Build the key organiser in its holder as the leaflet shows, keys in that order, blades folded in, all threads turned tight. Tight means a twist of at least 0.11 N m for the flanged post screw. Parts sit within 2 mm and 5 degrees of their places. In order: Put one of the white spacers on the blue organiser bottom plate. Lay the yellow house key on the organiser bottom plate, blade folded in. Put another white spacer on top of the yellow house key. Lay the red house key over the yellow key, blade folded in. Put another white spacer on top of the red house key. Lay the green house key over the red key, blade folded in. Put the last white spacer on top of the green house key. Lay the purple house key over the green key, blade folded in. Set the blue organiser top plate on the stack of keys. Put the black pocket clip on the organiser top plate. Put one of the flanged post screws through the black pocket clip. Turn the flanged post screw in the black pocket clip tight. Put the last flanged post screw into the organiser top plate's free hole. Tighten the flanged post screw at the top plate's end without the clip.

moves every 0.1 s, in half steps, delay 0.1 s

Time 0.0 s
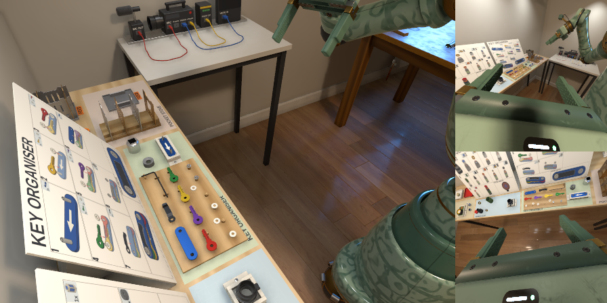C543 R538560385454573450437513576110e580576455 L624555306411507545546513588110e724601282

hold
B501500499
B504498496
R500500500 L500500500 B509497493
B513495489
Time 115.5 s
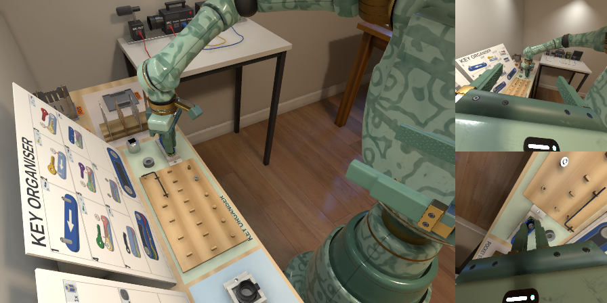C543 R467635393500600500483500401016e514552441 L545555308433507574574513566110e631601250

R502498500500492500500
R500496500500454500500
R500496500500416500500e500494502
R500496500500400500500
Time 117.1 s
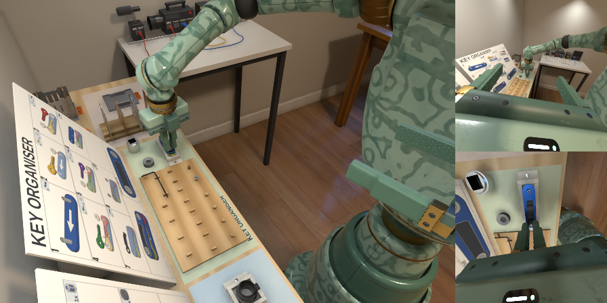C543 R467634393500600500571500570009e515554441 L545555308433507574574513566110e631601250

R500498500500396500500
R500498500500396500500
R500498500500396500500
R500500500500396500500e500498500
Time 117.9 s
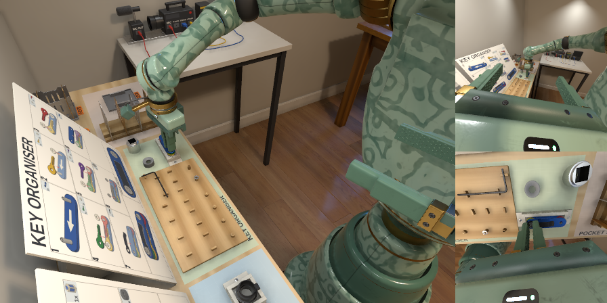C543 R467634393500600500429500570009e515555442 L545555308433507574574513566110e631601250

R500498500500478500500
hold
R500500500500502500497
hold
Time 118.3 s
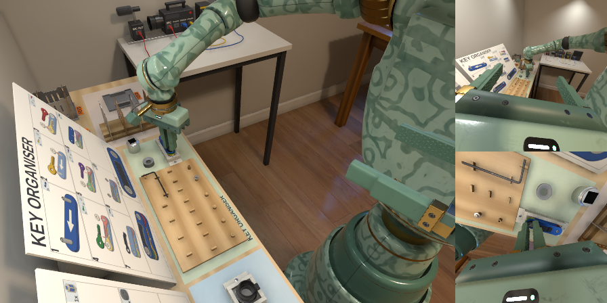C543 R467634393500600500412500548009e515556442 L545555308433507574574513566110e631601250

R500500500500508500500
R502498500500546500500
R502498500500586500500
R500500500500604502500
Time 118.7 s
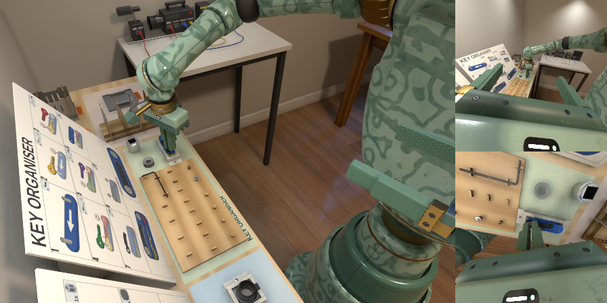C543 R467634393500600500421500561005e515556442 L545555308433507574574513566110e631601250

R500500500500608502500
R500498500500608500500e496492498
R500498500500608500500
R500500502500608500500
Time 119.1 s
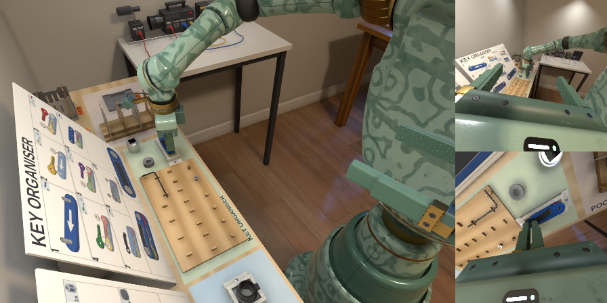C543 R467634393500600500489500599005e515555441 L545555308433507574574513566110e631601250

R500500502500608500500
R500500502500610500500
R500500502500608502500
R500500502500608502500
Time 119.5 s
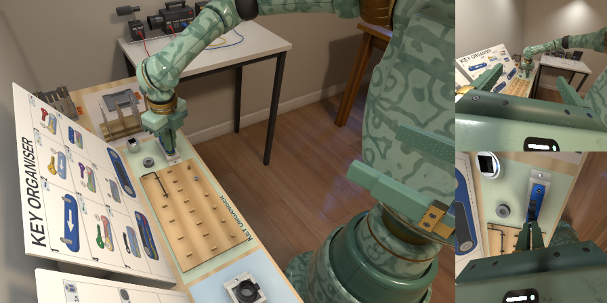C543 R467634392501600500566500575005e515554441 L545555308433507574574513566110e631602250

R500500502500608500500e496494496
R500500502500608500500
R500500502500608500500
R500500502500610500500
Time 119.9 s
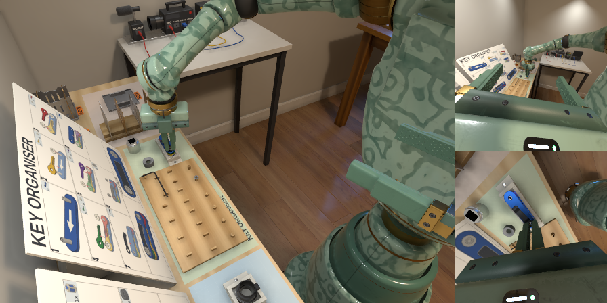C543 R467634392500600500600500503005e514553441 L545555308433507574574513566110e631601250

R500500502500610500500
R500500502500608500500
R502500502500608500500e496492498
R502500500500608500500
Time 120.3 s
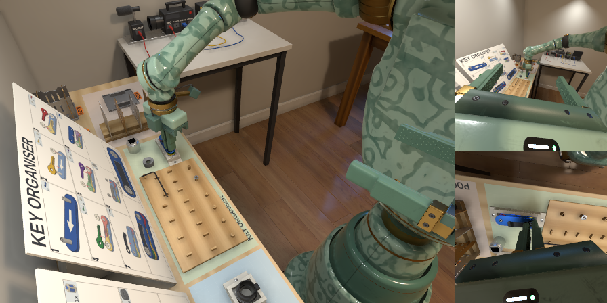C543 R467634393500600500570500428005e514553441 L545555308433507574574513566110e631601250

R502500500500608500500
R502500500498608500500
R502500500498608500500
R502500500498608500500
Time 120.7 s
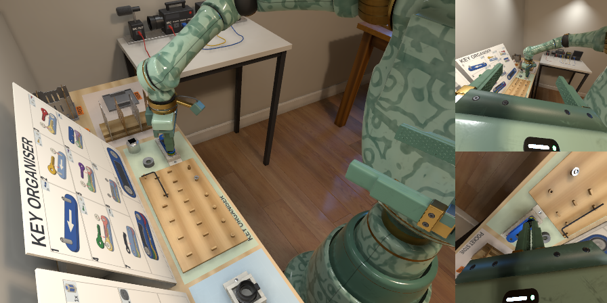C543 R467634393500600500495500400005e514552441 L545555308433507574574513566110e631602250

R502500500500608500500
R500500500500608500500
R500500498498608500500e496492496
R502500498498608500500
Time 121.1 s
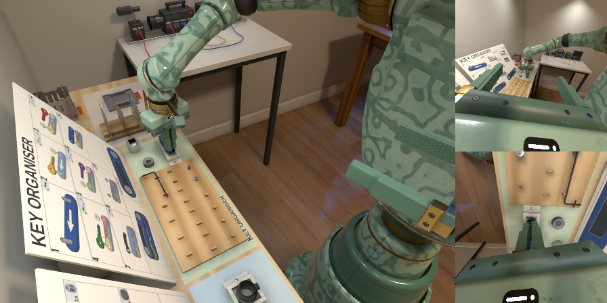C543 R467634393500600500423500436005e514552441 L545555308433507574574513566110e631602250

R502500498500602500500
R502500498500564500500
hold
hold
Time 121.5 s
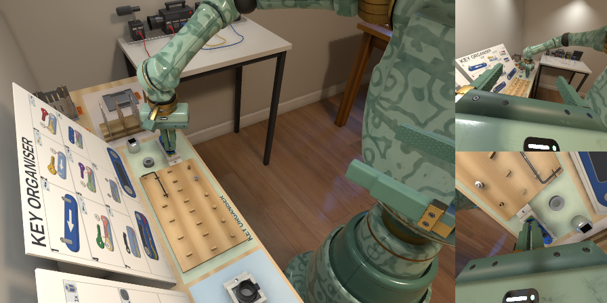C543 R467634393500600501400500499005e513550441 L545555308433507574574513566110e631602250

hold
R500500498500500500510
R500500498500500500505
hold
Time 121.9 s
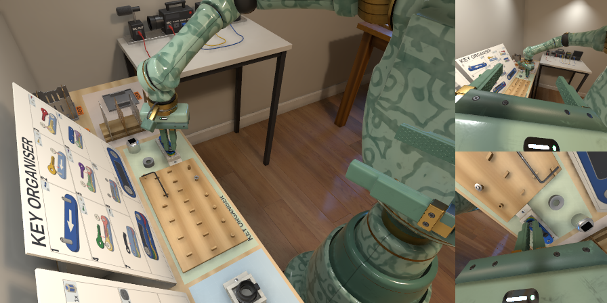C543 R467634393500600500400500500016e513550441 L545555308433507574574513566110e631602250

hold
R500498502498476500500
R500496502500432500500
R502498500500400500500
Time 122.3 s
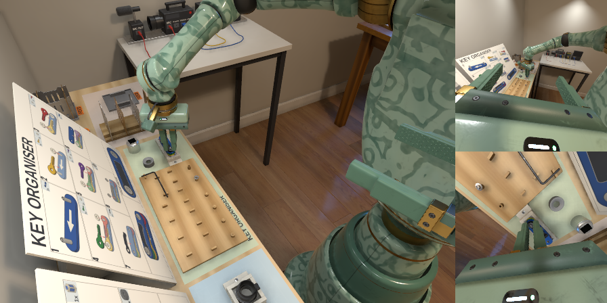C543 R467634393500600500400500492010e513550441 L545555308433507574574513566110e631602250

R502500500500390500500
R500498502500390500500
R500498502502390500500
R500498500502390500500e498500496
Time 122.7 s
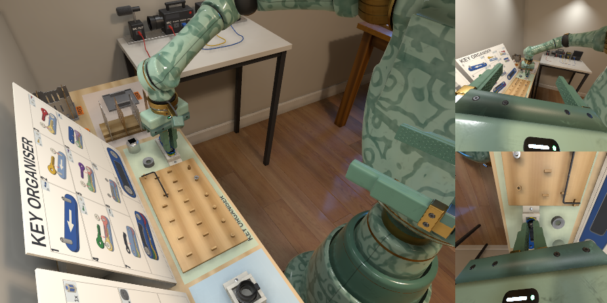C543 R467634393500600500435500424010e514552441 L545555308433507574574513566110e631602250

R500500500500390500500
R500500500500392500500
R502500500500392500500
R502498500500390500500
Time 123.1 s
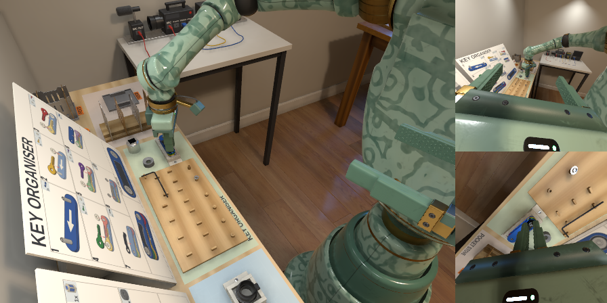C543 R467634393500600500513500401010e514552441 L545555308433507574574513566110e631601251

R500498500502390500500
R500500500502390500500
R500500500500392500500e498498498
R500498502500392500500
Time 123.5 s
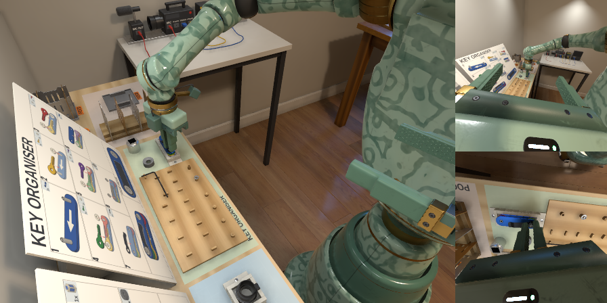C543 R467634393500600500582500443010e514553441 L545555308433507574574513566110e631601250

R500498502500390500500
R502500500502390500500
R500498498500392500500
R502500500500390500500
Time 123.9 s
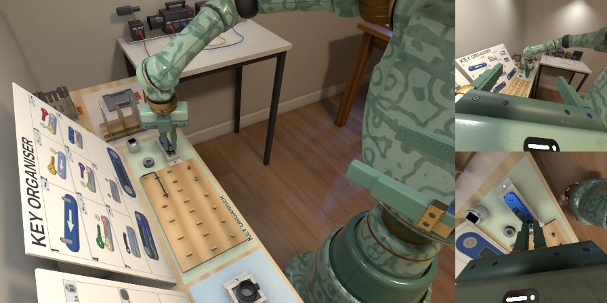C543 R467634393500600500598500522010e514553441 L545555308433507574574513566110e631601250

R502500502500390500500
R500498502500392500500
R500498500500392500500
R500500500500390500500e500498500
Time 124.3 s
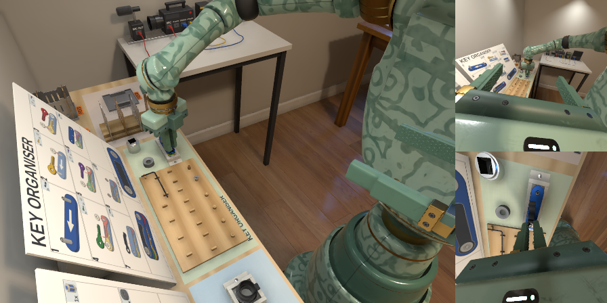C543 R467634393501600500550500587010e515555441 L545555308433507574574513566110e631601250

R500500500500390500500
R500500500500390502500
R502500500500390502500
R500498502500416500500
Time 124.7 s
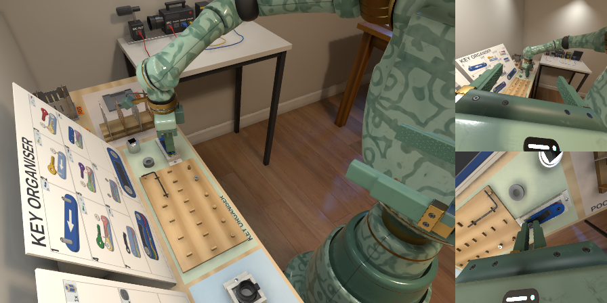C543 R467634393500600500469500595010e515555441 L545555308433507574574513566110e631601251

R500500502500460500500
hold
hold
R500498500500500500496
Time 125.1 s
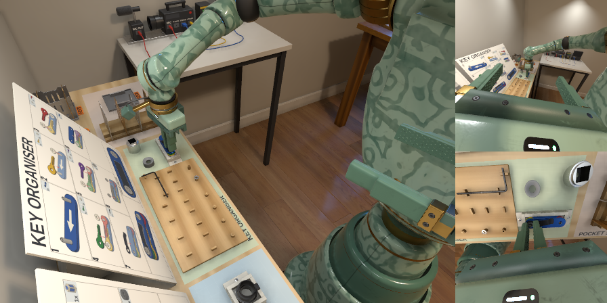C543 R467634393500600500435500576010e515556442 L545555308433507574574513566110e631601251

hold
hold
hold
R500500500500526500500
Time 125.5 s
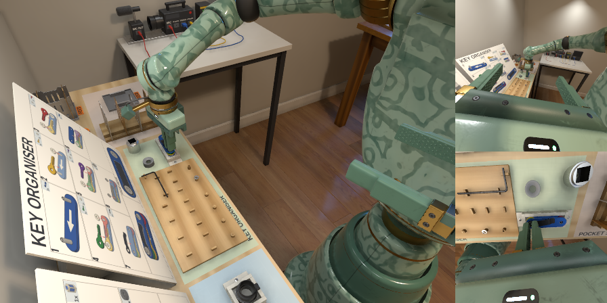C543 R467634393500600500435500576005e515556442 L545555308433507574574513566110e631601251

R500500500500570500497
R500498500500600500500
R500498500500608500500
R500500502500610500507e496490498
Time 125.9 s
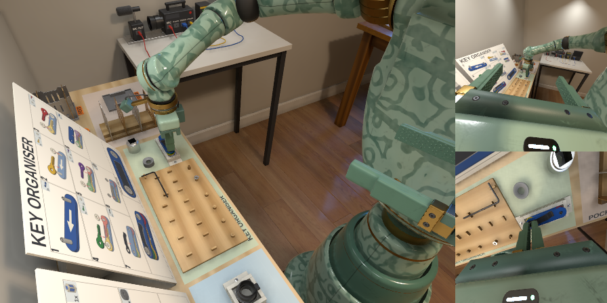C543 R467634393500600500475500597005e515556442 L545555308433507574574513566110e631601251

R500500502500610500500
R500498502500610500500
R500500502500610500500
R500500502500608500500
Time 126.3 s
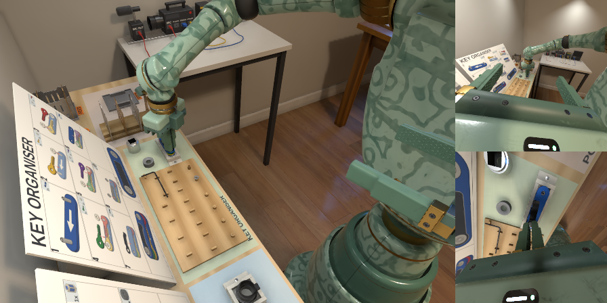C543 R467634393500600500555500584005e515554441 L545555308433507574574513566110e631601251

R500500502502608500500
R500500502502610500500
R500500500500610500500
R500500500500610500500
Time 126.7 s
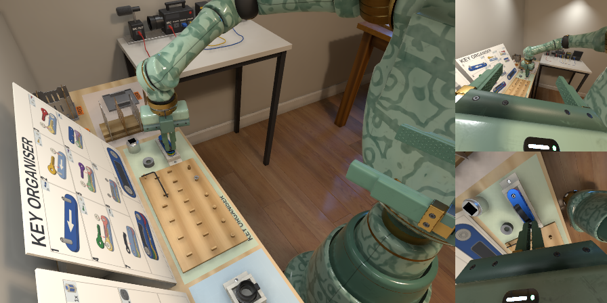C543 R467634393501600500599500516005e514554441 L545555308433507574574513566110e631601251

R500500500500610500500e496490498
R502500500500610500500
R502500500500608500500
R502500500500608500500
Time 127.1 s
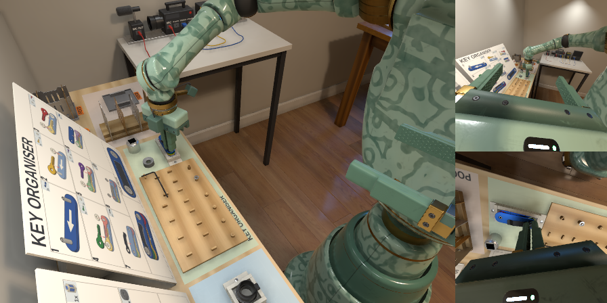C543 R467634393500600500578500438005e514552441 L545555308433507574574513566110e631601250

R502500500500610500500
R502500500498610500500
R502500500498608500500
R500500500500610500500
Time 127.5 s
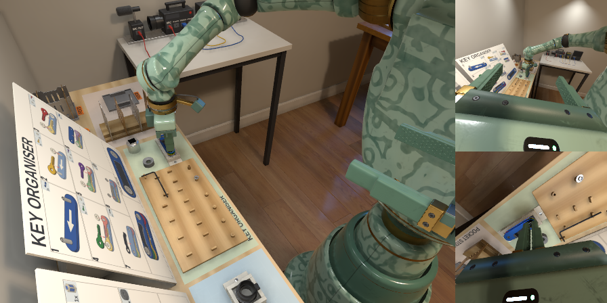C543 R467634393500600500507500400005e514552441 L545555308433507574574513566110e631601250

R500500500500610500500
R502500500500610500500
R502500500500610502500e498490500
R500500500500608502500
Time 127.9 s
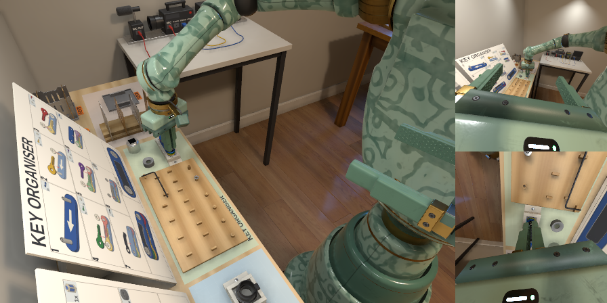C543 R467634393500600500430500428005e514552441 L545555308433507574574513566110e631601250

R500500500498608500500
R500500500498584500500
R502500500500542500500
hold
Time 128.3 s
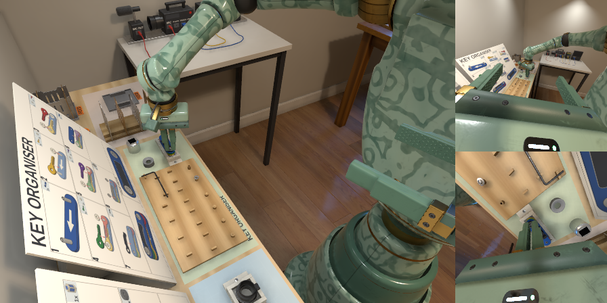C543 R467634393500600500400500495005e513550441 L545555308433507574574513566110e631601250

hold
R500500500
R500500500500500500510
R500500500500500500505
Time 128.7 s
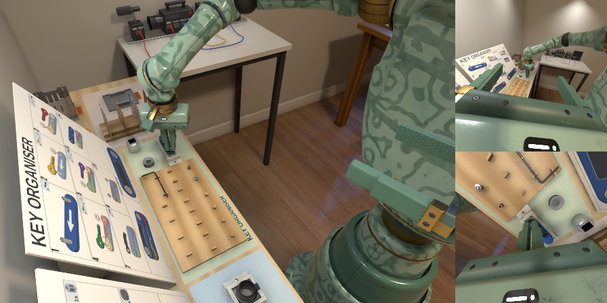C543 R467634393500600500400500500008e513550441 L545555308433507574574513566110e631601250

hold
hold
R500498500500474500500
R500496500500430500500
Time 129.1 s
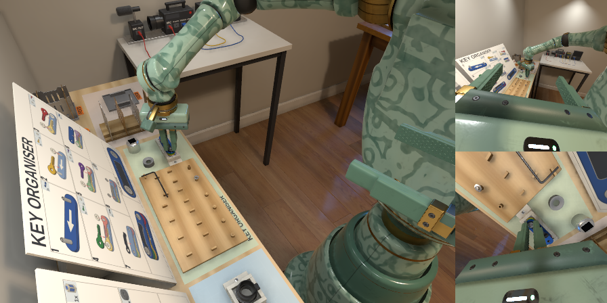C543 R467635393500600500400500497010e513551441 L545555308433507574574513566110e631601250

R502496500500402500500
R502498500500392500500
R500500500500390500500
R500500502500390500500e500498500
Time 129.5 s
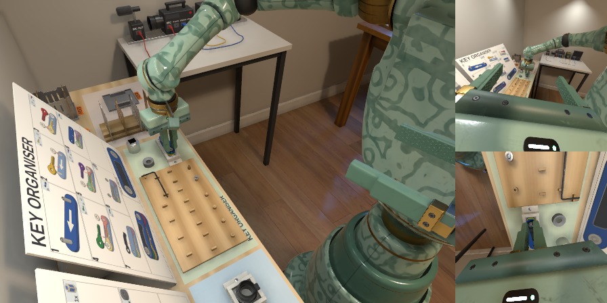C543 R467634393500600500428500431010e514551441 L545555308433507574574513566110e631601250

R500498500500392500500
R500498500500392500500
R502500500502390500500
R500500500502390500500
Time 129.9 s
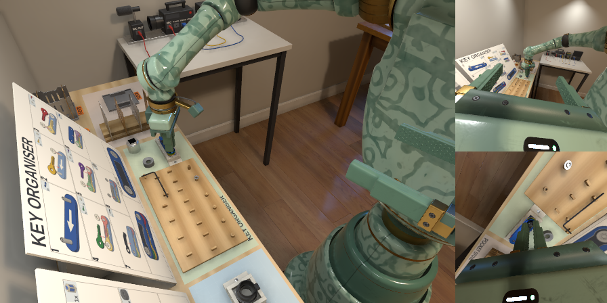C543 R467634393500600500502500400010e514552441 L545555308433507574574513566110e631601251

R500498500500390500500
R500498502500390500500
R502498502500390500500
R502500500502390500500
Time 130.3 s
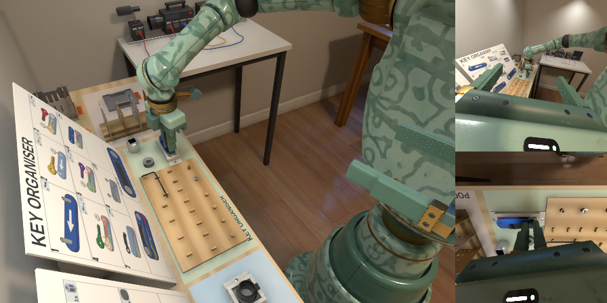C543 R467634393500600500575500434010e514553441 L545555308433507574574513566110e631601251

R500500500502392500500e498498498
R500500500500390500500
R500498500500390500500
R500498500500392500500
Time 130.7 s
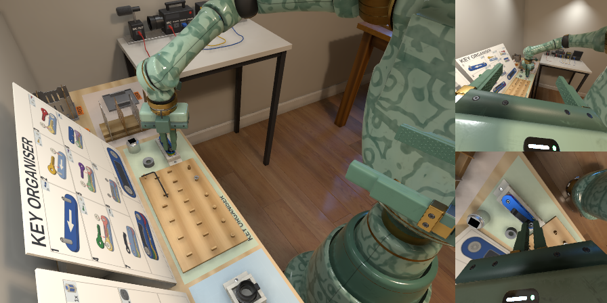C543 R467634393500600500599500512010e514553441 L545555308433507574574513566110e631601250

R500500500500390500500
R500500502500390500500
R502500502500390500500
R502498500500392500500
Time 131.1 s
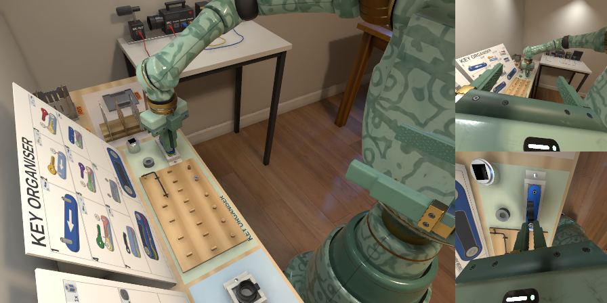C543 R467634393500600500558500581010e515554441 L545555308433507574574513566110e631601250

R500500500500390500500
R500500500500390500500e500498500
R500500502500392500500
R500498500500392502500
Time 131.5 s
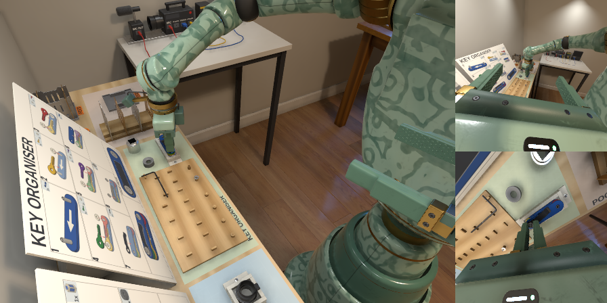C543 R467634393501600500479500598010e515555441 L545555308433507574574513566110e631601250

R500500500500416502500
R502500500500460500500
R500498500500490500500
hold
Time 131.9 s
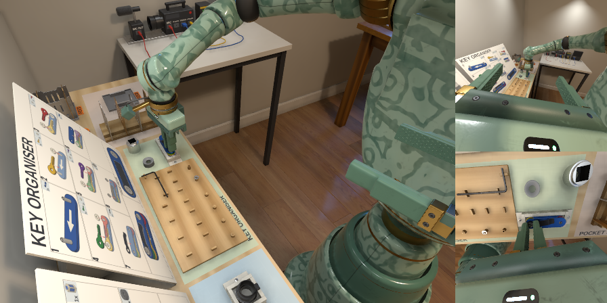C543 R467634393500600500436500577010e515556442 L545555308433507574574513566110e631601250

R500498500500500500496
hold
hold
hold
R502500500500526500497
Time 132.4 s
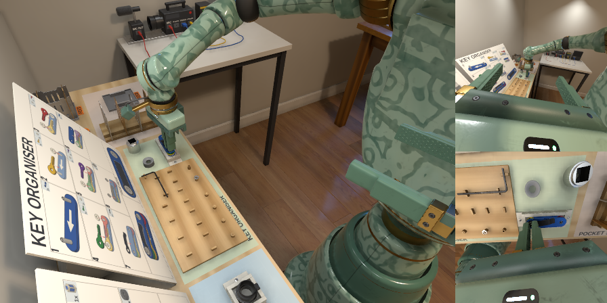C543 R467634393500600500435500576006e515556442 L545555308433507574574513566110e631601250

R502500500500570500500
R500500500500598500500
R500498500500608500507
R502498502500608500500
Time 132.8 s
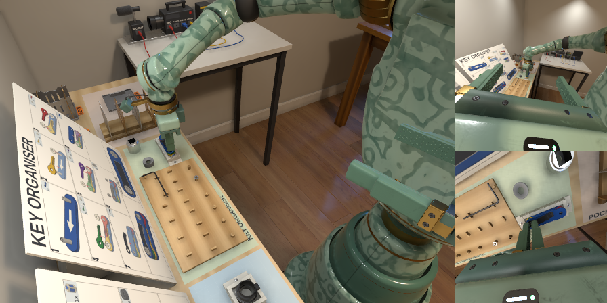C543 R467634393500600500475500597005e515556441 L545555308433507574574513566110e631601250

R502500502500608500500e496492498
R500500500500610500500
R500498500500610500500
R500500500500610500500
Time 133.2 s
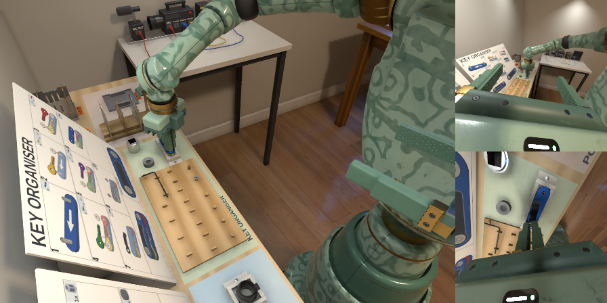C543 R467634393500600500554500584005e515554441 L545555308433507574574513566110e631601250

R500500500500610500500
R500500502500610500500
R500500502500610500500
R502500502500610500500e496490498
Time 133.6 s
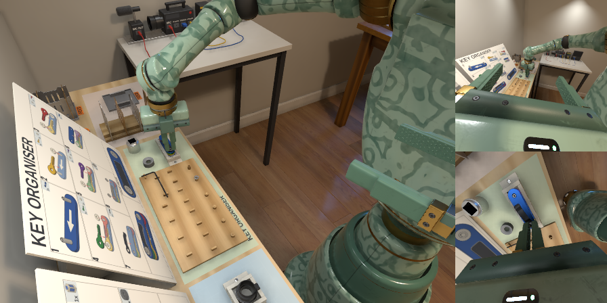C543 R467634393500600500599500516005e515554441 L545555308433507574574513566110e631601250

R500500500500610500500
R500500500500608500500
R502500500500608500500
R502500500500610500500
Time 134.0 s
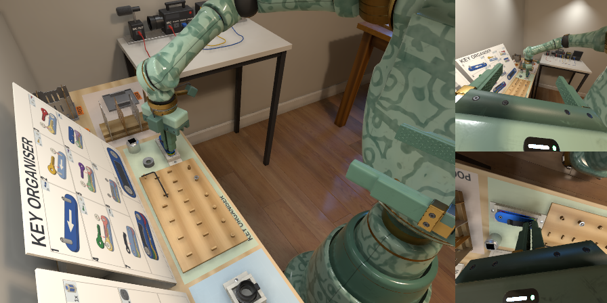C543 R467634393500600500578500438005e514553441 L545555308433507574574513566110e631601250

R502500500500610500500
R500500500500610500500
R502500500498608500500
R502500500498608500500
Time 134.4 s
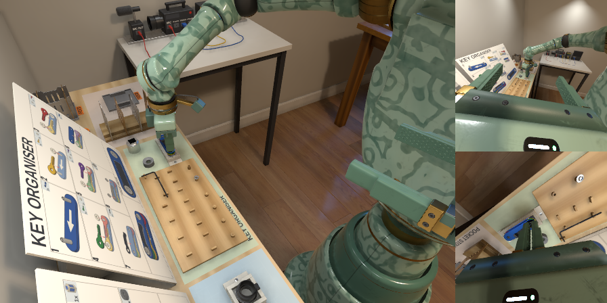C543 R467635393500600500507500400005e514552441 L545555308433507574574513566110e631601250

R500500500500610500500
R500500500500610500500e496490496
R500500500500610502500
R500500500500608500500
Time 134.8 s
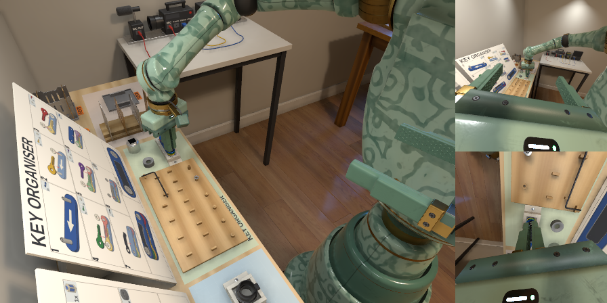C543 R467635393500600500431500428005e513551441 L545555308433507574574513566110e631601251

R502500500498608500500
R502500500498586502500
R500500500500540500500
R500500500500510500500
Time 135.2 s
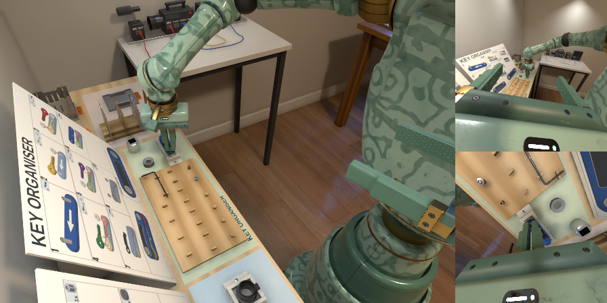C543 R467635393499600500400499495005e513550441 L545555308433507574574513566110e631601251

hold
hold
R502500500500500500510
R502500500500500500505
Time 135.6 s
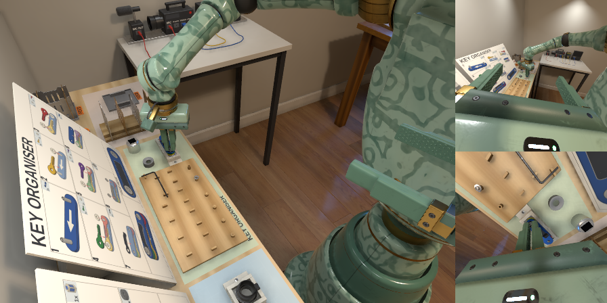C543 R467635393500600500400500500005e513550441 L545555308433507574574513566110e631601251

hold
hold
R500498500500474500500
R500496500500430500500
